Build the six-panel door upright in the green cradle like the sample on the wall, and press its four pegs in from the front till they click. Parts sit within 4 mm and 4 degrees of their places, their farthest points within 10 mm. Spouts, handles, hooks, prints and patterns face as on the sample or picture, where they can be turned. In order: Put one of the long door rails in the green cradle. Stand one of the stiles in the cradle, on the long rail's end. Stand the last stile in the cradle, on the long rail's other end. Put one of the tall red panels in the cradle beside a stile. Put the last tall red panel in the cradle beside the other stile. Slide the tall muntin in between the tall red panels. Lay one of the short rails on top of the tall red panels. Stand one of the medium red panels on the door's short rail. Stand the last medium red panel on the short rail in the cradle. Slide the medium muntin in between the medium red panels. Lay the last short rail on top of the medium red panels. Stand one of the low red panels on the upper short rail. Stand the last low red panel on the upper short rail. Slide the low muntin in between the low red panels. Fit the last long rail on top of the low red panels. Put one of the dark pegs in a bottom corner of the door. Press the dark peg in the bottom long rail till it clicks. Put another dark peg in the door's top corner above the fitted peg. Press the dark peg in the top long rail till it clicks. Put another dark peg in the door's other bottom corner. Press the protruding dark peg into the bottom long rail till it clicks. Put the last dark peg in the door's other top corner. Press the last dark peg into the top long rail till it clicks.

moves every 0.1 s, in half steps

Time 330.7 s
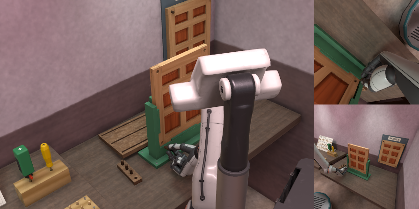C534 R499759551429511570509599494000t521555676i534575678m509577678r486560580l469560572e528628459

R499502509504512509500
R498500505502508506500
hold
hold
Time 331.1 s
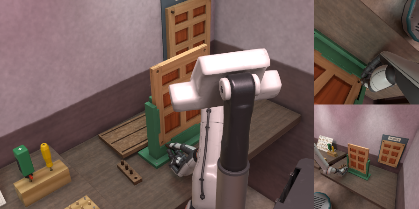C534 R499760554435505576503600496000t521555676i534575678m509577678r486560580l469560572e528629461

hold
hold
hold
R497500499
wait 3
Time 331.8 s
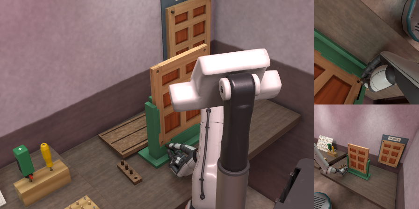C534 R499760554435505576503600496000t521555676i534575678m509577678r486560580l469560572e528629461

R493498509498500501500
R486498518497498499500
R482498520497496497500
R483498517
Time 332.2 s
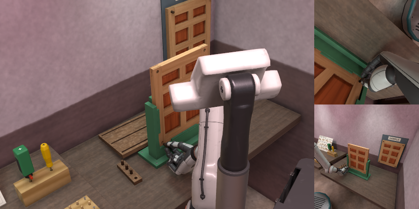C534 R497760556434506575503600495000t521555676i534575678m509577678r486560580l469560572e527629462

R488498513
R490498508
R495498504
hold
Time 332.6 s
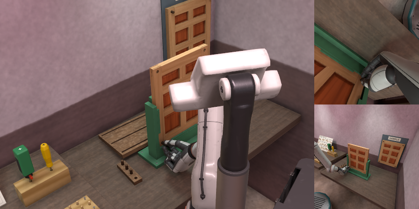C534 R495760559434507575504600494000t521555676i534575678m509577678r486560580l469560572e525630463

hold
hold
R493498505
R489498511
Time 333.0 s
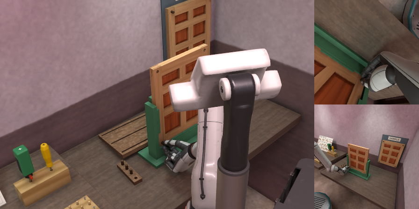C534 R494760560434507575504600494000t521555676i534575678m509577678r486560580l469560572e525630463

R489500511
R492500507
R495498504
hold
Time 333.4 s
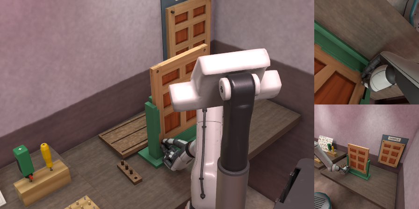C534 R492760562434507575504600494000t521555676i534575678m509577678r486560580l469560572e524631464

hold
Rt501505498i499498498m499498498r500501501l501499501
Rt500499499i500504499m500503499r500498503l502497504
Rt500492500i500510500m500509500r500498507l501498507
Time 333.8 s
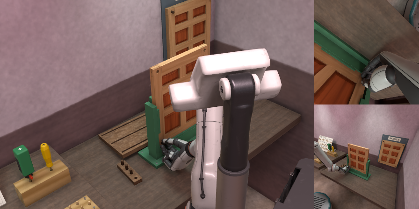C534 R492760562434507575504600494000t522555676i534576678m509578678r486560580l469559573e524631464

Rt500490501i500512501m500510501r500497512l501498507
Rt500491501m500508500
Ri500508501m500507501l500499502
R497502499i500508501m500506501r500500503l500500502
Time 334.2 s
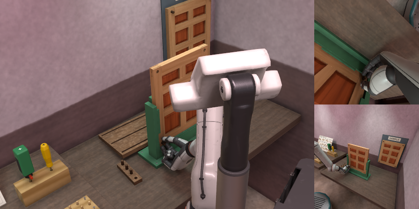C534 R493759562434507575504600494019t521545676i533584677m509587677r486557592l470556580e524630464

Ri501508501l500500502
Ri501509502m500504502l500500502
R499502498l500500502
R503502492i502509502
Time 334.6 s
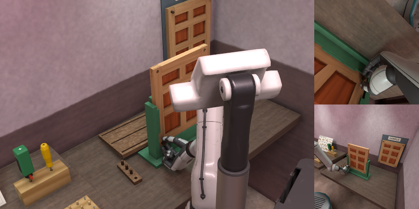C534 R493759561434507575504600494022t521544676i533586677m509589678r486557594l469556583e524630464

R511502485i502509502l501499501
R511496479499500498500m501500500l501499501
R504482477499502498500i500497500m500498499
R492474484497502497500i499494499m500497499
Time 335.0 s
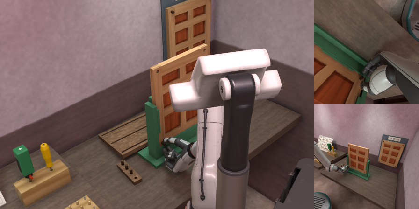C534 R494758558434508575505600494027t521544676i535594679m509590678r486557594l470555584e525628460

R483480496497502497500
R482488509
R482494514t500501500
R483496517
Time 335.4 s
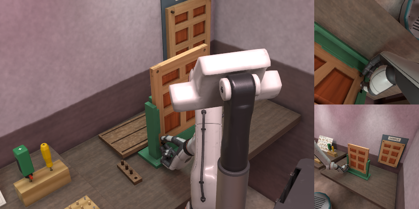C534 R492756558435511576506599491023t521544676i534588677m509588678r486557594l470555584e522626458

R479494523
R474494527i500501501
R469492531i500502502
R468490534i500504503
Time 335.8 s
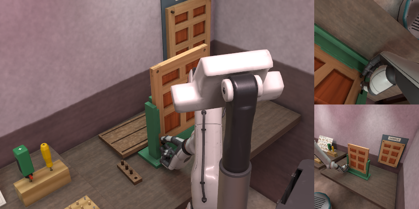C534 R491757559437513576508599489020t522545676i533584676m509588678r486557594l470555584e522626458

hold
Ri501507504
Ri501508504
Ri501509504
R474488527t500504500i501502502m500496500
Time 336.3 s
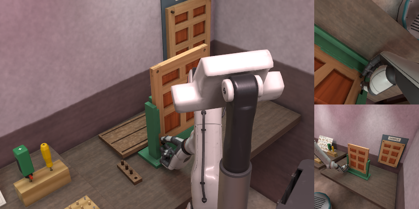C534 R491757559437514577508599489020t522545676i533584677m509588678r486557594l470555584e521626458

R486488514t500509498i500501501m500496499r500501498l500500499
R504490494t502522493i499493498m499490496r500500496l500501497
R525492471506494504500t503532487i497485495m499485493r500500496l501501496
R528498457499490496500t502523491i498487495m499489495r500500496l501501496
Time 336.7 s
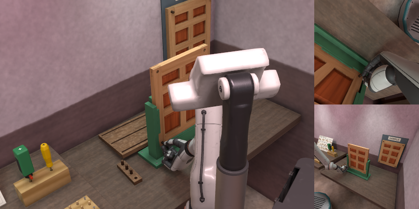C534 R494756554435512575507599491000t523566670i532579676m508576673r486557591l470556581e523625456

R514494464490482487500t501510497i499493498m500496499r500500496l501501496
R496492478486476480500t499483506i501506502m501508504r500500504l500499504
R485492482487476477500t498482506i501506503m501508505r500500503l499500504
R476494482486476475500m501507503r499501504
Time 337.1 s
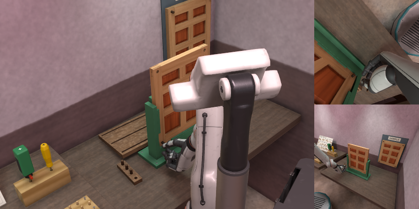C534 R493755548427529562524596484011t521552676i533584678m509583678r486557592l469556583e523622450

R469494482486478475500r500500502l500500502
R467494481488478475500t500499500
R462492480490478474500i500499499r500500501l501499501
R460494479490480474500
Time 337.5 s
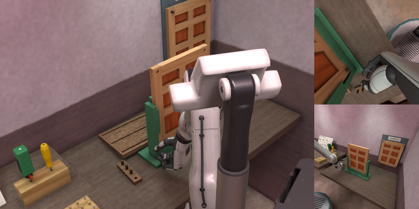C534 R485755543425548546544588481014t521549676i533584678m509584678r486557594l469556585e518620445

R458494480492480473500
R455496479491482471500
R451496480490482469500
R451496485490482469500
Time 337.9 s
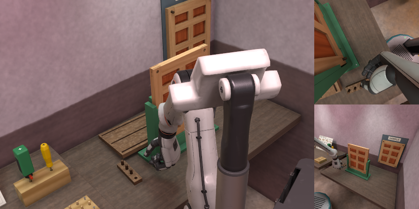C534 R476756538432566531565574483014t521549676i534584678m509584678r486557594l470556585e513619443

R451498489491484467500
R452500493491486467500
R454500497489488468500
R456502502489490468500
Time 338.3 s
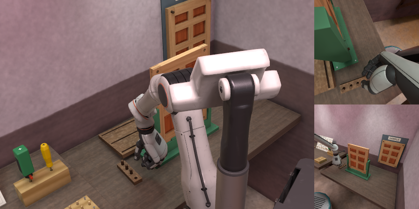C534 R467757536448583519582555485014t521549676i534584678m509584678r486557594l470556585e505622447

R457504506489490468500
R458506508489490468500
R461506509489492466500
R463508510489492466500
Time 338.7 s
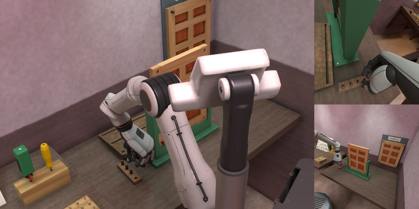C534 R459758537471595508595530488014t521549676i534584678m509584678r486557594l470556585e493630456

R465510509491492467500
R470512505491494467500
R475514503492496469500
R482516503493496477500
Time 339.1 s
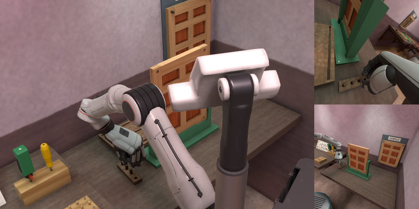C534 R454761539495600501599505491014t521549676i534584678m509584678r486557594l470556585e480642464

R490514502497496486500
R498510501500498494500
R502508499499500498500
R502504499
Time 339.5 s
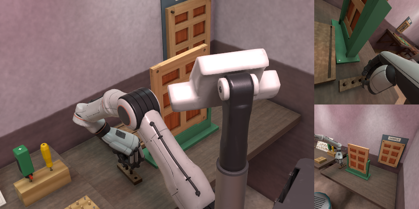C534 R454764539500600499600500492014t521549676i534584678m509584678r486557594l470556585e476647466

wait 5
R502498499
hold
hold
R502498499
hold
R502506499
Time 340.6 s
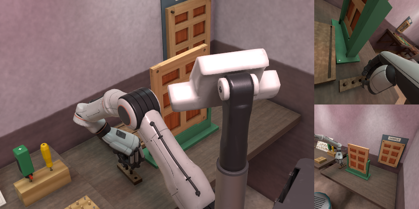C534 R454764539500600499600500492014t521549676i534584678m509584678r486557594l470556585e476647466

R502520499502500499500
R504530499
R501528497
R501516497
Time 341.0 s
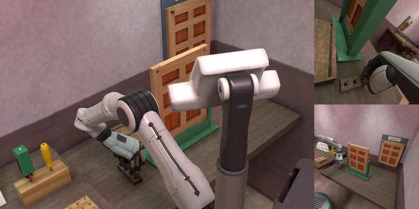C534 R454769539500600500600500492014t521549676i534584678m509584678r486557594l470556585e475649468

hold
hold
hold
Rt500504500i500496500m500496500
hold
